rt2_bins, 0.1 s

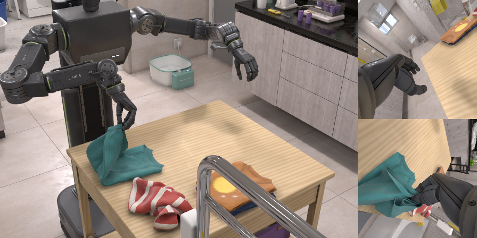R 510 -116 982, 36 -48 -80, 29 87 -40, 0, tips 13 35 105, 21 43 106, 4 44 106, -10 38 102, -23 40 91. L 500 427 1022, 26 0 -97, -97 0 -26, 40, tips 12 -13 104, 18 -66 105, 3 -66 105, -10 -66 102, -23 -68 92. Base. Camera 1723 -670 1776, -73 47 -50, 55 84 -1

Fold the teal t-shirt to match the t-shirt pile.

0 129 135 122 121 129 128 254 128 128 128 128 128 128 128 128 128 128 128 128 128 128 128 128 128 128 128 128 128 129 128 128 128 128 128 128 128 128 128 128 128 128 128 128 128 128 128 128
